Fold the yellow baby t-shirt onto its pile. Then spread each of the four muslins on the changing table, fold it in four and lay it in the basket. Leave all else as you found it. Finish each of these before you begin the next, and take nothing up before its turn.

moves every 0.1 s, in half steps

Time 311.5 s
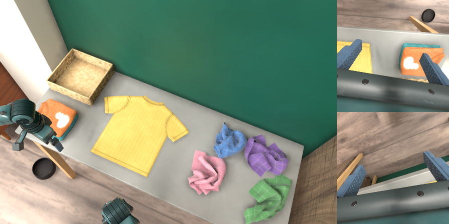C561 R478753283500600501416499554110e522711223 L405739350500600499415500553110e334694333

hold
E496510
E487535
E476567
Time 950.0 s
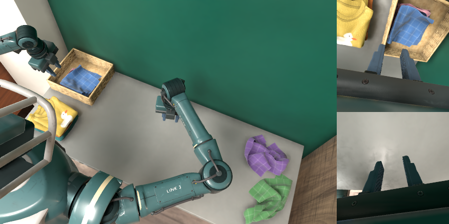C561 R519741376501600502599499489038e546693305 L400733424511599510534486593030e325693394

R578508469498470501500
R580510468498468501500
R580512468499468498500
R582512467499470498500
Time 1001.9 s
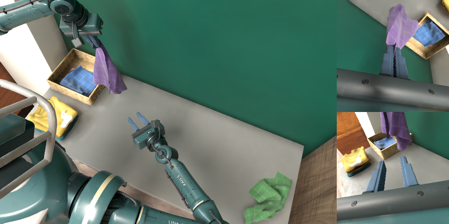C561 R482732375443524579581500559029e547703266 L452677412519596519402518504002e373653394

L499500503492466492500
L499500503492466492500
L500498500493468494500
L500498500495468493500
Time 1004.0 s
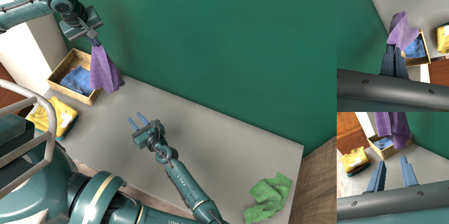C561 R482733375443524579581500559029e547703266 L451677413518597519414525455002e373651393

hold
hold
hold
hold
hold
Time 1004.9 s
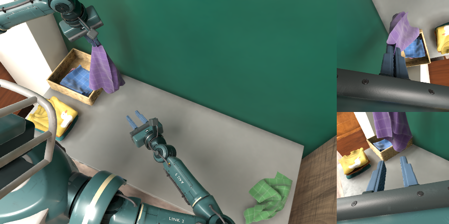C561 R480733377444524579581500558029e548703270 L451677413518597519414525455002e373651393

R487502516500502500500e509468542
R489500515502502499500e506468541
R488502514500502500497e505474537
R479502526500504500500e504476557
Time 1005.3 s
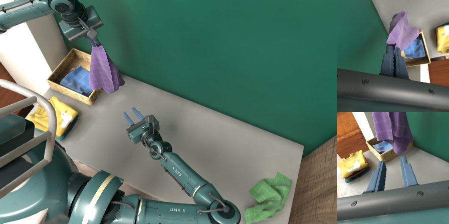C561 R477733381445523580582500557026e549696279 L451677413518597519414525455002e373651394

R469504544502506499500e501478584
R463506552503506501500e496482593
R465506550e488488590 L500500500
R465504545503504501500
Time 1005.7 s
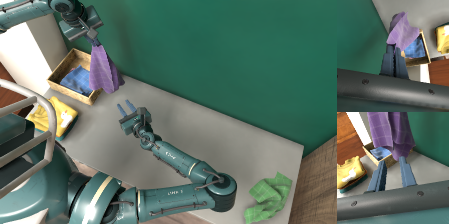C561 R470734391447521582584500554026e548693298 L451677413518597519414525455002e373651393

R469506544500504500497
R470506543500502500500
R471506540
R474506537
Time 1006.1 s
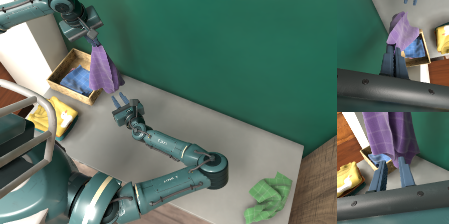C561 R463735400448521583585500553023e544692312 L451677413518597519414525455002e373651393

R477506533
R479508533
R481510532
R482510529
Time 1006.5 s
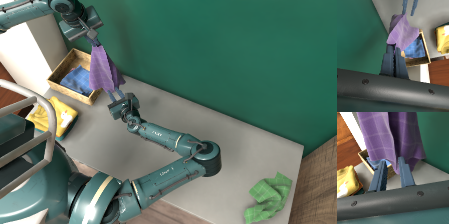C561 R458737408448521583585500553023e540693321 L451677412518597519414525455002e373651393

R485510526
R490506517
R497502508
hold
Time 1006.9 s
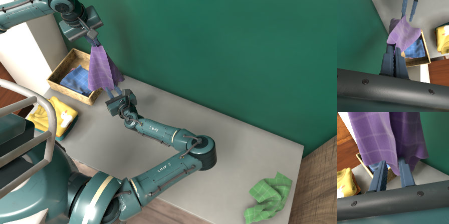C561 R456738412449521583585500553023e538694325 L451677413518597519414525455002e373651393

hold
hold
hold
hold
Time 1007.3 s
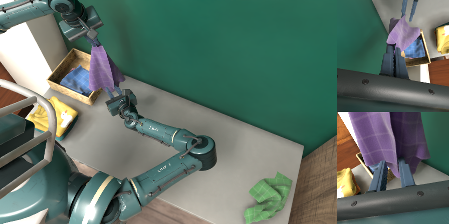C561 R456738412449521583585500553023e538694325 L451677412518597519414525455002e373651393

hold
hold
hold
hold
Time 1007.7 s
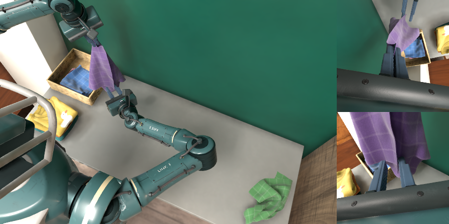C561 R456738412449521583585500553023e538694324 L451677413518597519414525455002e373651394

hold
hold
hold
hold
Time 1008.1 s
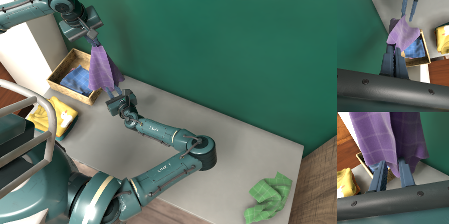C561 R456738412449521583585500553023e538694324 L451677413518597519414525455002e373651394

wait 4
R500502500500500500486
R503502501500500500478
hold
hold
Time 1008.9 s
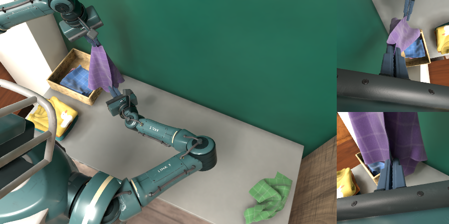C561 R456738412448521583585500553002e538695324 L451677412518597519414525455002e373651394

hold
hold
hold
hold
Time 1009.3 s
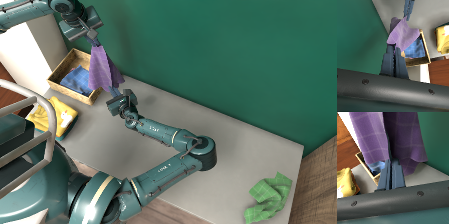C561 R456738412449521583585500553002e538695324 L451677412518597519414525455002e373651393

hold
R515492485497498499500 L499502498
R529484470496496495500 L500504496499498498500
R535480464496496495500 L501502493
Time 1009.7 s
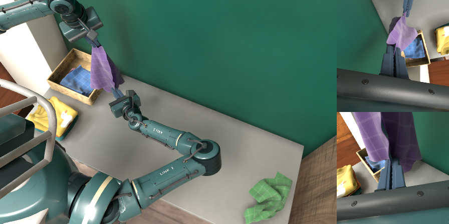C561 R460736408448523582584499554002e540692320 L452677412519596519414525455002e372651394

R535480464494496496500 L500502496500498500500
R535480464494496496500 L500504496500498500500
R535482464494496496500 L500504496
R534482466495496498500 L500504496500498500500
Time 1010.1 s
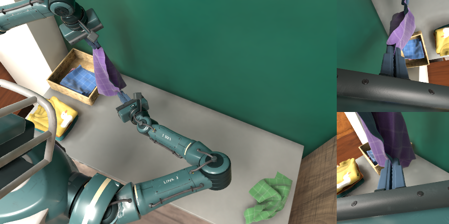C561 R468732400446528579583499556002e545686309 L452678411519596519415526454002e372652394

R535480466495496498500 L500504496
R535480464494496496500 L500504494500498500500
R532482467496498495500 L500502494499498498500
R518488481497498497500
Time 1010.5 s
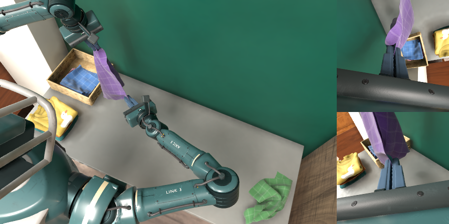C561 R475728392446532577582499558002e548682296 L452679410519596519416526453002e372652394

R507496495
hold
hold
R500500500 L500500500
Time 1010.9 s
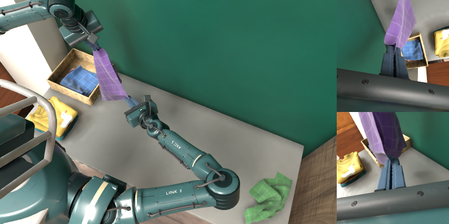C561 R475728392445533577581500558002e548681295 L452679410519596519416526453002e371652394

hold
hold
hold
hold
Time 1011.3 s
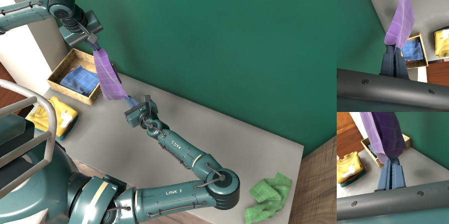C561 R475728392445533577581499558002e548681295 L452679410519596519416526453002e371652394

hold
hold
hold
hold
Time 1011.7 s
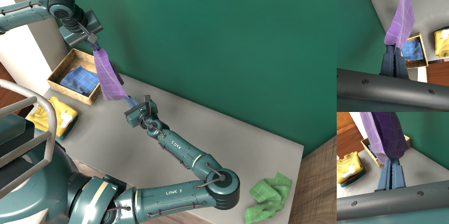C561 R475728392445533577581500558002e548681295 L452679410519596519416526453002e371652394

hold
hold
hold
hold
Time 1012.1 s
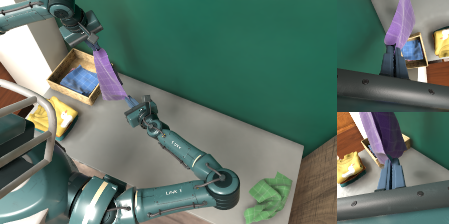C561 R475728392445533577581500558002e548681295 L452679410519596519416526453002e371652394

hold
hold
hold
hold
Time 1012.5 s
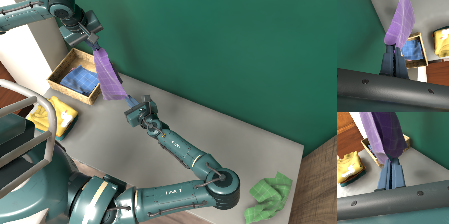C561 R475728392445533577581500558002e548681295 L452679410519596519416526453002e371652394

hold
hold
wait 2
Re500492500
Re496484506
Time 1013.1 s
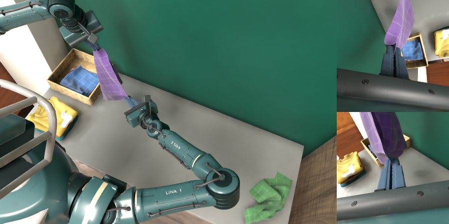C561 R475728392445533577581499558002e548681295 L452679410519596519416526453002e371652394

Re495480509
Re495478509
Re492474512
Re490468513
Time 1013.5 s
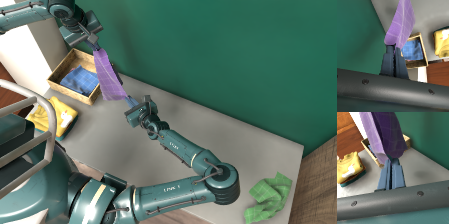C561 R475728392445533577581499558002e546676297 L452679410519596519416526453002e371652394

R502498499e489462511
R517490495493498490500e489460494 L498502501498498501500
R533482490489496479500 L499506503498496501500
R541476489485496474500 L500508504
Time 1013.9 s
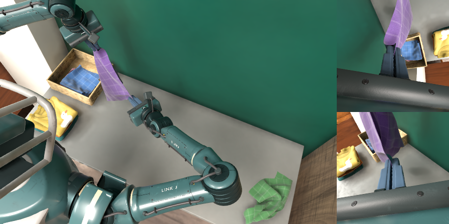C561 R480725391448542574580494560002e545668295 L451680410519597518417525451002e372652394

R542476491485494474500 L500508504500496500500
R541476494485494474500e506508467 L499508507497496499500
R542476495485494474500e505508476 L499508507497496499500
R539474499485494474500e502504490 L499510509
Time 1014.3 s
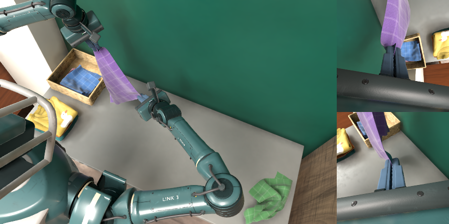C561 R489719389455560566575487564002e545667288 L451681411519597517418525449002e371653395

R534474499485492474500e500500500 L499510509500496500500
R532476499485492474500e497494508 L499510509498496501500
R531476502485492474500e495490515 L499512509498496501500
R528476505485492474500e494486522 L501512508497496499500
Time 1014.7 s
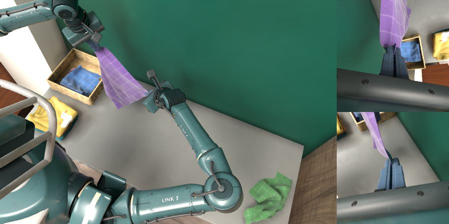C561 R496714389464575556568480570002e545667289 L451684413518597517419524446002e371654395

R526474506485492476500e491480525 L500512511499496498500
R527474508485490476500 L501512513499496498500
R528474510485490476500 L501514513497496499500
R527472512485490476500 L504514514497496499500
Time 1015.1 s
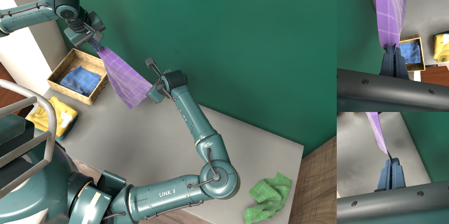C561 R502708391475586545559477577002e542661295 L451687416518597516421524443002e371656396

R526472515485490476500 L503516516499496498500
R527472517485490476500 L503516516499496498500
R526472520485490476500 L503516518497494499500
R525472522485490476500 L504516520497494499500
